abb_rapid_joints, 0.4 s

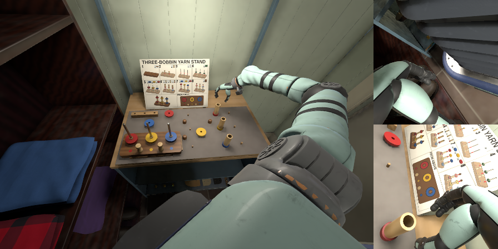R joints 16 87 -28 75 127 -48 -24, 446 -577 954, 0 0 -100, 97 25 0, 46, tips 13 10 104, 20 69 105, 5 69 106. L joints -16 14 -31 42 -37 3 38, 39 246 467, -25 13 -96, -85 44 28, 81, tips 13 10 103, 18 -89 104, 3 -90 105. Torso joints 312. Base. Head -36 48. Camera 85 -48 1436, 50 -39 -77, -58 -81 3
T_ROB_R: MoveAbsJ [15.9,87.5,-28.2,75.1,126.7,-47.8,-24.3], vmax, fine, tool0;
T_ROB_R: g_MoveTo 46.1;
T_ROB_R: Set_thumb [12.8,10.0,104.3];
T_ROB_R: Set_index [19.5,68.5,104.9];
T_ROB_R: Set_middle [5.3,68.9,105.6];
T_ROB_L: MoveAbsJ [-15.9,14.1,-31.4,41.8,-37.0,3.4,38.0], vmax, fine, tool0;
T_ROB_L: g_MoveTo 80.6;
T_ROB_L: Set_thumb [12.7,10.4,103.3];
T_ROB_L: Set_index [17.8,-89.0,104.3];
T_ROB_L: Set_middle [3.4,-89.5,105.2];
Set_torso [311.5];
Set_base [0.0,0.0,0.0];
Set_head [-35.6,47.9];

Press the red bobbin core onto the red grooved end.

T_ROB_R: MoveAbsJ [13.6,85.7,-29.9,78.9,121.3,-41.6,-22.7], vmax, fine, tool0;
T_ROB_R: g_MoveTo 46.2;
T_ROB_R: Set_thumb [13.0,9.7,104.5];
T_ROB_R: Set_index [19.5,68.5,105.4];
T_ROB_R: Set_middle [5.3,68.8,105.3];
T_ROB_L: MoveAbsJ [-15.9,14.1,-31.3,41.9,-37.0,3.4,38.0], vmax, fine, tool0;
T_ROB_L: Set_thumb [12.7,10.3,103.3];
Set_base [-0.2,-0.1,0.0];
